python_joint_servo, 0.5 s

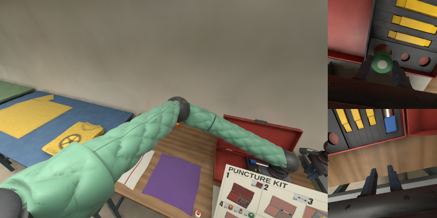R joints 81 68 -103 93 85 -69 117, 742 -555 93, 0 0 -100, 100 -1 0, 24. L joints 81 -7 -108 83 83 -72 -87, 616 -335 65, 0 0 -100, 0 -100 0, 45. Torso joints 796. Base. Camera 140 27 756, 77 29 -56, 35 -94 0
right.servo_j([1.421, 1.183, -1.794, 1.630, 1.485, -1.210, 2.048])
right.gripper.move(0.024)
left.servo_j([1.417, -0.120, -1.887, 1.450, 1.446, -1.255, -1.525])
left.gripper.move(0.045)
torso.move(0.796)
base.move(0.000, 0.000, 0.000)

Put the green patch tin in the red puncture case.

left.servo_j([1.397, -0.132, -1.915, 1.410, 1.433, -1.229, -1.550])
left.gripper.move(0.035)
